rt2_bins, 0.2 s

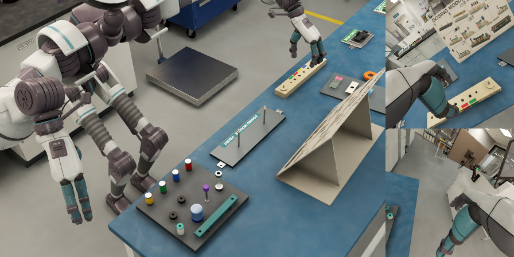R 702 -563 296, 0 1 -100, 86 -50 -1, 119, tips 21 -14 152, 30 130 154, 6 130 155. L 686 489 103, -1 -1 -100, -100 2 1, 69, tips 22 -13 154, 34 -103 155, 9 -103 154. Base. Camera 1399 -837 1116, -53 51 -68, 74 67 -7

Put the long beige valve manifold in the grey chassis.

0 128 128 128 128 128 128 0 128 128 128 128 128 128 128 128 128 128 129 107 128 128 128 105 128 128 128 128 128 128 128 128 128 128 128 128
